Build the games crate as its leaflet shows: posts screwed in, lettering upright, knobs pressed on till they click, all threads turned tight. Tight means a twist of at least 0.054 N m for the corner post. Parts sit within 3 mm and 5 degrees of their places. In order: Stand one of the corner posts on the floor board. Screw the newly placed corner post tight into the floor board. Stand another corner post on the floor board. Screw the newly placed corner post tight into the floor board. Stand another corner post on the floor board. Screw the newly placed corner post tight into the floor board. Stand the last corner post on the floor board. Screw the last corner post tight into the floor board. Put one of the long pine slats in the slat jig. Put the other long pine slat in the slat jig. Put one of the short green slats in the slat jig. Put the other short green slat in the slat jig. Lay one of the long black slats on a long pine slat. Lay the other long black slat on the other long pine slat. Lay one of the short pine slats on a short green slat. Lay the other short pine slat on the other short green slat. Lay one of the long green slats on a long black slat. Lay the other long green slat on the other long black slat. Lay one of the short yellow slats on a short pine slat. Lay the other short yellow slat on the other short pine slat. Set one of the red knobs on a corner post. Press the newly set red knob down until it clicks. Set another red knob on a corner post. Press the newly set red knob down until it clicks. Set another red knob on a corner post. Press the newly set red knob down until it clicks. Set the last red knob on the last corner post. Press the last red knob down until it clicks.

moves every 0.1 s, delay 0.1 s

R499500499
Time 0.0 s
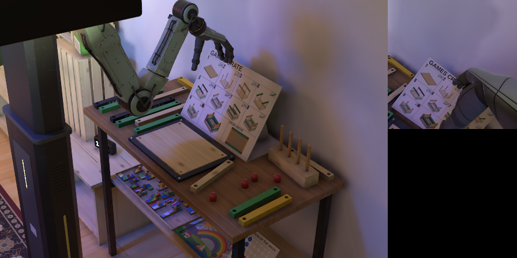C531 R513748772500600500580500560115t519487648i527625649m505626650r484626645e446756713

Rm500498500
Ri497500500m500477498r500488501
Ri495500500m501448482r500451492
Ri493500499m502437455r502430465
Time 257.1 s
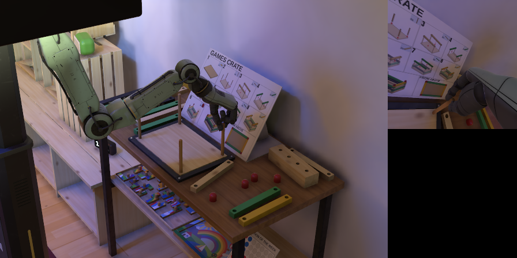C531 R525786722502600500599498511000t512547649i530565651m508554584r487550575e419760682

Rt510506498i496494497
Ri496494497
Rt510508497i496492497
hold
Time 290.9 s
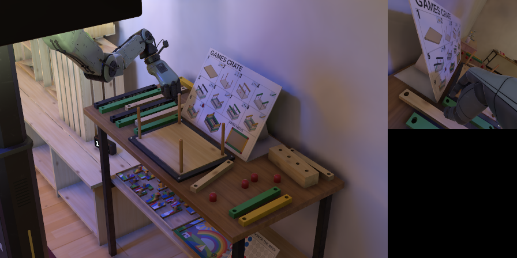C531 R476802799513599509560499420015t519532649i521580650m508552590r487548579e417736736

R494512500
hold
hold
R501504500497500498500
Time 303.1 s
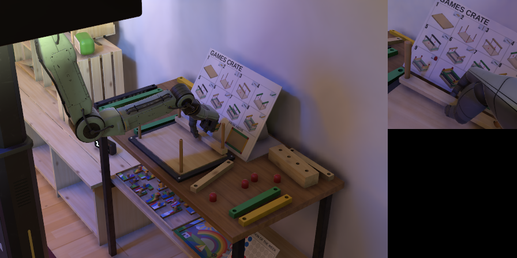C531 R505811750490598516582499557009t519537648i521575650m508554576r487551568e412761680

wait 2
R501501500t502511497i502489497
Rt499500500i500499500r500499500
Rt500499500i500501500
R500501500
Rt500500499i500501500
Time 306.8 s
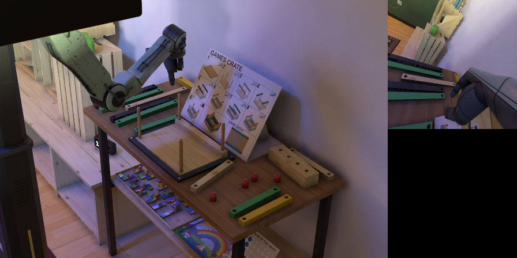C531 R476780802506600500490501600015t520532649i520580650m508552589r487549580e427749710

R479529536502482496500
R479533536502482496500
R480533533503483496500
R482532529503484497500
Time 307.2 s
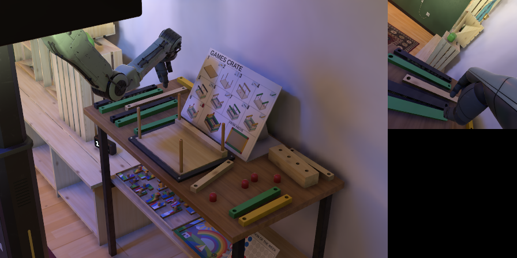C531 R466793819511599503463501593015t520532649i520580650m508552589r487549580e427744720

R486530525503486498500
R489525519502490498500
R492519512502493498500
R496510506
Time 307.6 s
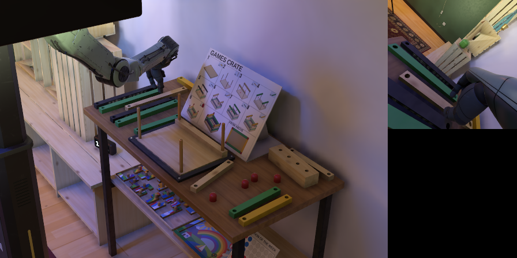C531 R460805830514599508444501583015t520532649i520580650m508552589r487549580e429737730

R500504501501499500500
hold
hold
hold
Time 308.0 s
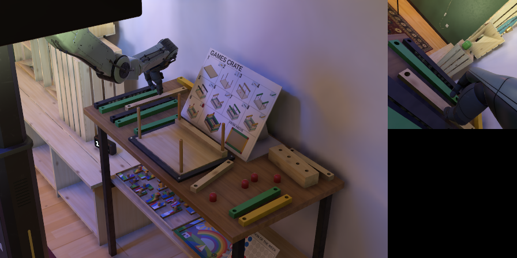C531 R459807832514599510441500581015t520532649i520580650m508552589r487549580e429735732

R500502501
R501508500
R501513499
R501513499
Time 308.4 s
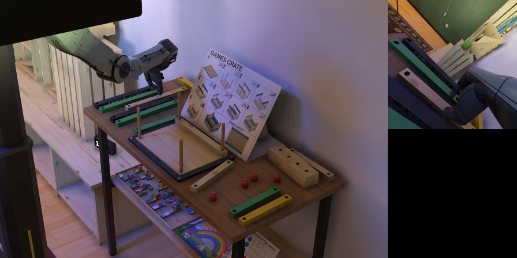C531 R459809832514598510441500581015t520532649i520580650m508552589r487549580e430735732

R501510500
R500508501
R499507502
R498507502
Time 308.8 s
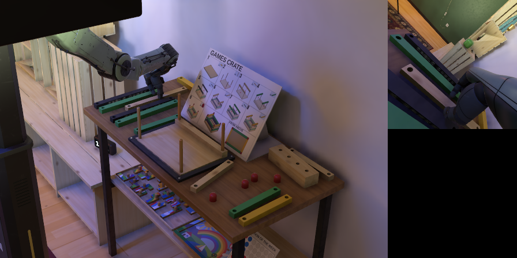C531 R459813831514599510441500581015t520532649i520580650m508552589r487549580e430734733

R498508502
R499509502
R500508502
R500506501
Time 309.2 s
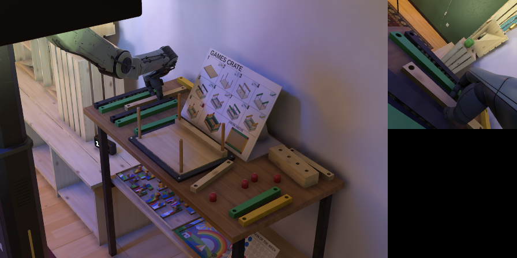C531 R458816832514598510441500581015t520532649i521580650m508552589r487549580e431732735

hold
hold
Rt500502500i500498500
Rt500505500i500495500
Rt500505500i501495500
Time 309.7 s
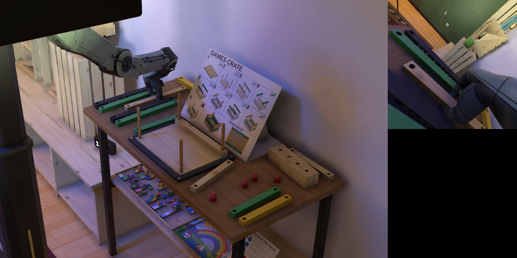C531 R458817832514598510441500581014t520532649i521579650m508552589r487549580e431731735

Rt500499500i501494500
Rt500504499i501494499r500500499
Rt501513497i502487496m500500497r500500497
Rt502523493i503480492m500500496r500500496
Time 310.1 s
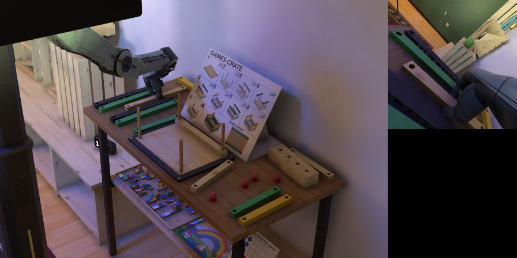C531 R458817832514598510441500581011t520534649i521575651m508553589r487549580e431731735

Rt502524492i503479492r500500496
Rt502524492i503478492m500500496r500500497
Ri504478492m500500496r500500497
Rm500500496r500500497
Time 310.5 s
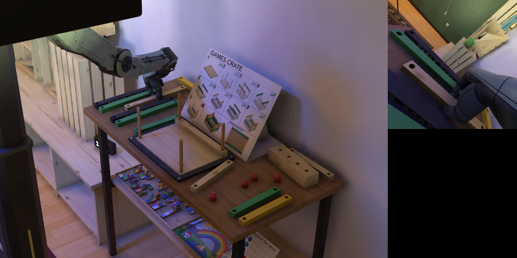C531 R458817832514598510441500581008t519536648i521575650m508553584r487549575e431731735

Rm500500496r500501497
Rt503523493m500500496r500501497
R500500500
R500495500m500501497r500501497
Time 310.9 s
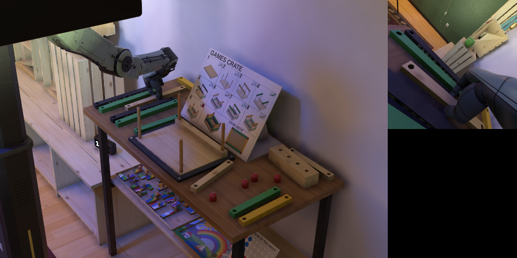C531 R458817832514598510441500581008t519536648i521575650m508553579r487550571e431731735

R500487501
R500479501
R501476500r500501499
R500480500
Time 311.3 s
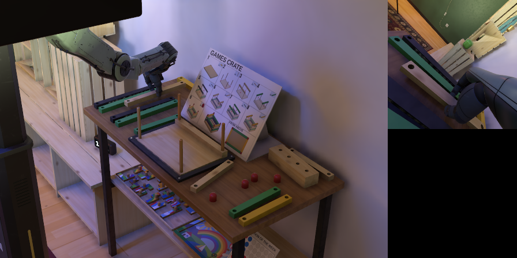C531 R458809832514598510441500581009t519536648i522575650m508554576r487551568e430734733

R500485501
R500493501
hold
hold
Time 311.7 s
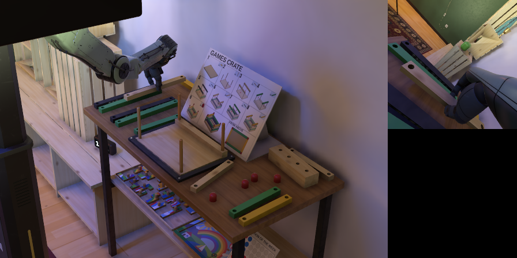C531 R458804832514598510441500581009t519536648i522575650m508554576r487552568e429736732

R501500500
B499500500
B491500500
B478500500
